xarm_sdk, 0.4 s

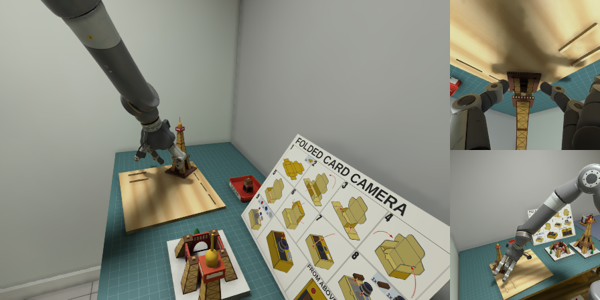R 543 421 81, 27 31 -91, -75 66 0, 60, tips 0 -43 176, 30 124 157, 0 41 178, -30 124 157. Base. Camera 503 -371 480, 28 87 -40, 96 -28 5
arm.set_servo_cartesian([543.5, 421.5, 81.0, 179.7, 24.3, -131.4])
arm.set_gripper_position(337)
arm.move_thumb(0.0, -43.1, 175.8)
arm.move_index(30.3, 124.5, 157.2)
arm.move_middle(0.0, 40.6, 178.3)
arm.move_ring(-30.3, 124.5, 156.9)
base.move(0.0, 0.0, 0.0)

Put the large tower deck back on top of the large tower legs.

arm.set_servo_cartesian([547.1, 425.2, 77.9, 179.8, 24.4, -131.3])
arm.set_gripper_position(339)
arm.move_thumb(0.0, -43.6, 175.8)
arm.move_index(30.3, 124.5, 157.3)
arm.move_middle(0.0, 40.5, 178.3)
arm.move_ring(-30.3, 124.3, 157.2)
base.move(-0.1, 0.0, 0.0)
